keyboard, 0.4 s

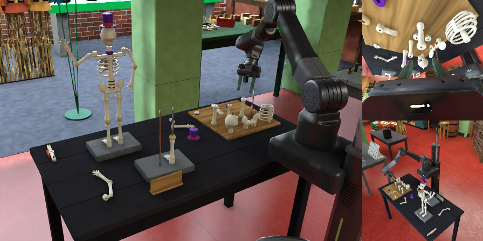R 337 649 1706, -23 79 -56, 93 0 -38, 51. Base. Camera 814, 1 44 90, 100 -3 0

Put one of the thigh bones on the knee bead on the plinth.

> d1 f26
